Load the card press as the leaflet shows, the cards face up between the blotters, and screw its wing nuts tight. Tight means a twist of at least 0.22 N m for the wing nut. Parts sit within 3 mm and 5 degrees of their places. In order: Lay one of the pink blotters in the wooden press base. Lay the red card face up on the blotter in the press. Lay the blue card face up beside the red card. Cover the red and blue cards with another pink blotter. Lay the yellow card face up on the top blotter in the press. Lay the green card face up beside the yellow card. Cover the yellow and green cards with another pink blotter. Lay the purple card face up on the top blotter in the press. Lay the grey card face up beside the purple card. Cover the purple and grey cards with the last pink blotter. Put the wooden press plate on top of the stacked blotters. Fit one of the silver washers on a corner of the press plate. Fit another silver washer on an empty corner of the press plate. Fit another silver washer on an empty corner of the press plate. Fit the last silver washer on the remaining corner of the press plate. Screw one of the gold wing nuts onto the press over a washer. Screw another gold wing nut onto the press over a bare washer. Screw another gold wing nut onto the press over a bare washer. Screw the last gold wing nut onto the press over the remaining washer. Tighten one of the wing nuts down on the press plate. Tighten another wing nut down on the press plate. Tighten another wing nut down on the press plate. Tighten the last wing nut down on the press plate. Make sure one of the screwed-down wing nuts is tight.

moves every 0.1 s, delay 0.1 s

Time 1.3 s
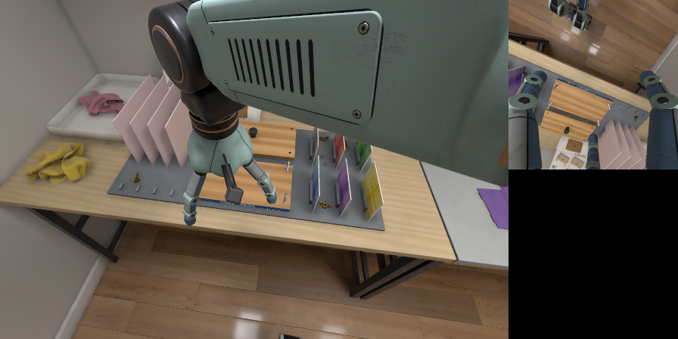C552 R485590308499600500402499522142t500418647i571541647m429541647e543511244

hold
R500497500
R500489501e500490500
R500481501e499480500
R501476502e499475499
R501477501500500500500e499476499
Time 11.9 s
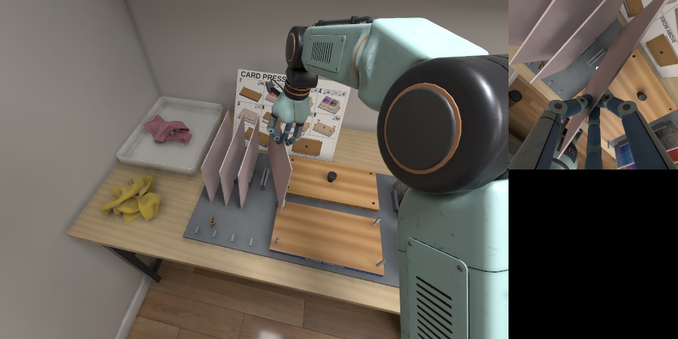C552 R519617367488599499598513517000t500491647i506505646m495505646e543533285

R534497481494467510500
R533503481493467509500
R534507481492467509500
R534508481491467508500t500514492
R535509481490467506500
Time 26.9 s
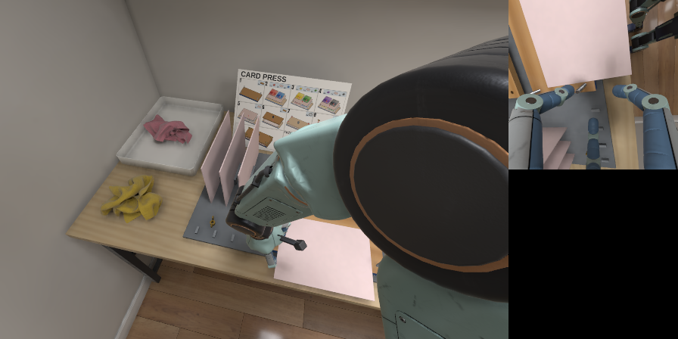C552 R505661308517597515432523430065t500460647i535521646m465521647e524524269

R463515482498464503500
R465515483499472503500
R472513487499483502500
R482509492499491501500
R492504496
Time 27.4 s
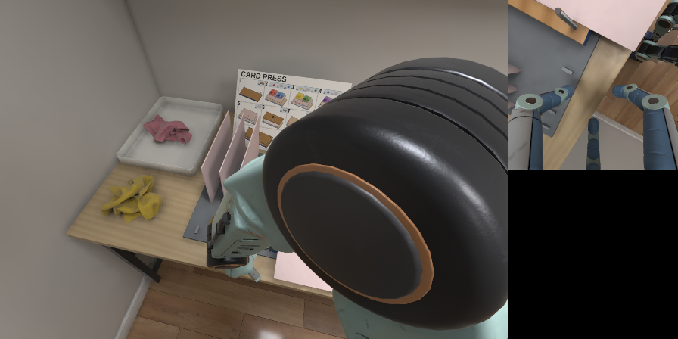C552 R487668299505598519476519405065t500460647i535521646m465521647e514528268

R498501499
hold
hold
R500500500
B500497500
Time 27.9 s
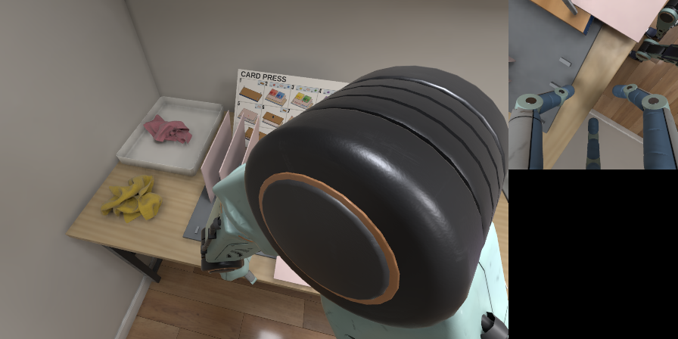C552 R486669298504598519478519404065t500460647i535521646m465521647e514528268

B500492500
B499487500
B499482500
B499478500
B499474500
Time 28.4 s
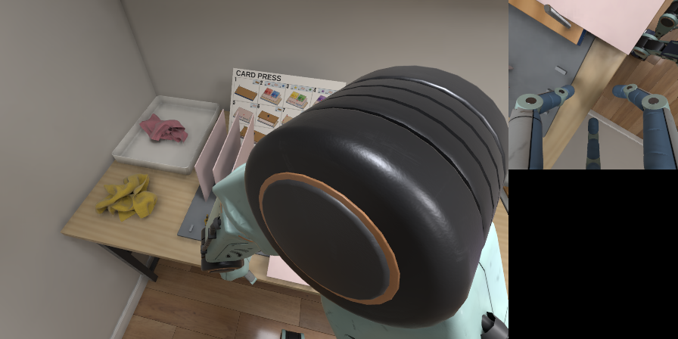C552 R486669298504598519478519404065t500460647i535521646m465521647e513528269

B499471500
B499468500
B499466500
B499464500
B498463500
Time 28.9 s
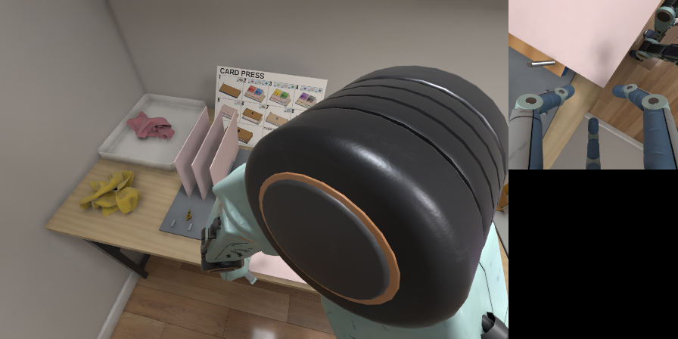C552 R486669298504598519478519404065t500460647i535521646m465521647e514528268

B498463500
B498464500
B499465500
B499467500
B499469500
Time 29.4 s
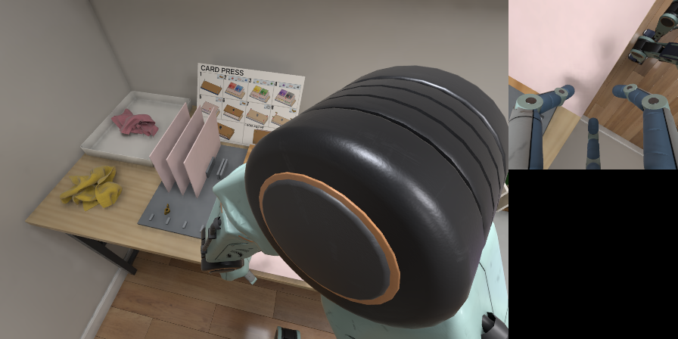C552 R486669298504598519478519404065t500460647i535521646m465521647e514528268

B499472500
B499475500
B499479500
B499484500
B499488500
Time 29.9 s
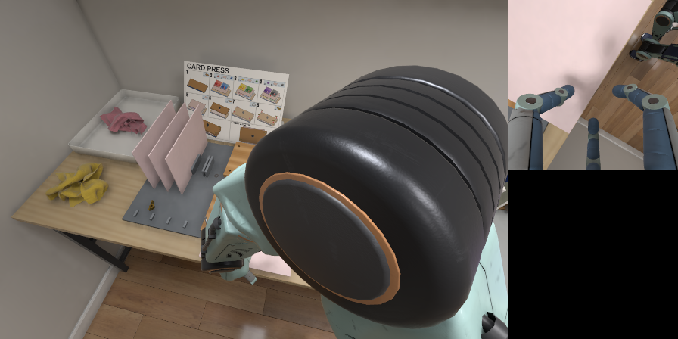C552 R486669298504598519478519404065t500460647i535521646m465521647e513528268

B500493500
hold
hold
hold
hold
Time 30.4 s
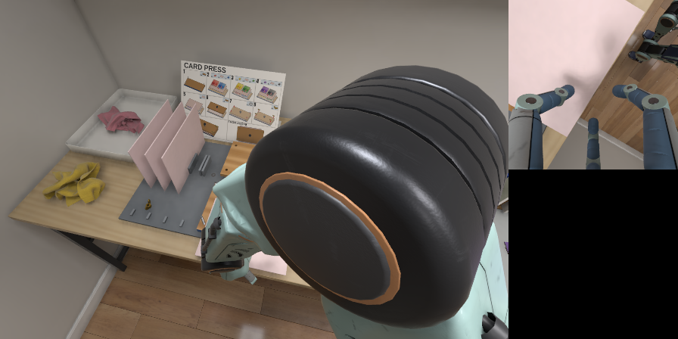C552 R486669298504598519478519404065t500460647i535521646m465521647e514528268

hold
hold
hold
R501505501
R502511503
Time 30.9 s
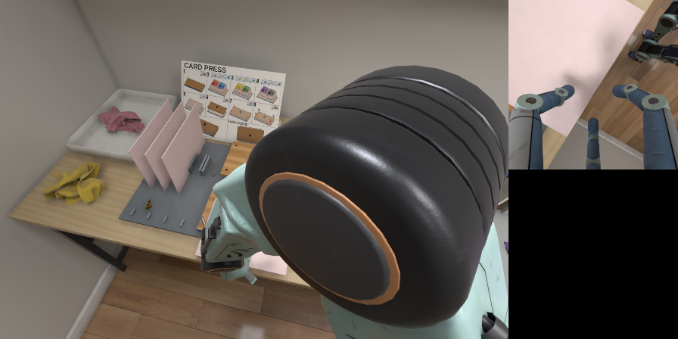C552 R486670299504598519478519404065t500460647i535521646m465521647e514529269

R502512505
R502510507
R503505509
R503502510500499500500
R503500511
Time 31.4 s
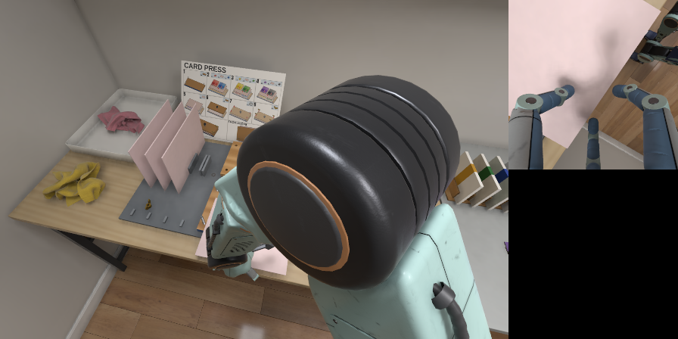C552 R488674303504598518478519404065t500460647i535521646m465521647e513532273

R503500512
R504500514
R504500515
R504500515
R504500515
